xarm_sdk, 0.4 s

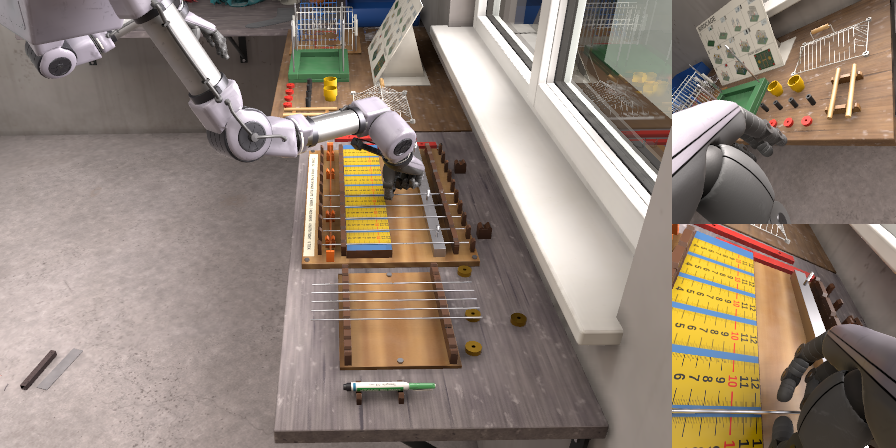R 547 -302 19, -8 9 -99, 93 37 -4, 4, tips 15 33 108, 22 60 110, 5 43 74, -11 40 65, -27 37 59. L 487 386 190, 0 0 -100, -100 0 0, 96, tips 15 12 123, 26 -105 124, 5 -106 125, -16 -106 122, -40 -102 103. Base. Camera -363 -1188 743, 54 65 -53, 76 -65 -1
right.set_servo_cartesian([546.8, -301.9, 18.7, -177.6, -6.3, 111.4])
right.set_gripper_position(35)
right.move_thumb(15.2, 32.8, 108.3)
right.move_index(22.1, 60.2, 109.9)
right.move_middle(5.0, 43.4, 73.5)
right.move_ring(-11.3, 39.9, 65.4)
right.move_little(-27.0, 37.4, 59.1)
left.set_servo_cartesian([486.9, 386.1, 190.3, 180.0, 0.1, -90.1])
left.set_gripper_position(850)
left.move_thumb(15.0, 12.0, 123.1)
left.move_index(25.9, -105.5, 124.4)
left.move_middle(5.0, -106.2, 125.3)
left.move_ring(-16.1, -106.3, 121.7)
left.move_little(-39.7, -102.0, 103.2)
base.move(0.0, 0.0, 0.0)

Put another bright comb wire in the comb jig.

right.set_servo_cartesian([529.9, -331.9, 63.0, -178.9, -6.9, 112.0])
right.set_gripper_position(39)
right.move_thumb(15.4, 33.1, 108.3)
right.move_index(21.9, 60.6, 109.9)
right.move_middle(5.0, 43.4, 74.1)
right.move_ring(-11.3, 40.0, 65.9)
right.move_little(-27.3, 37.4, 58.6)
left.move_index(25.9, -105.4, 124.4)
base.move(-0.1, -0.1, 0.0)
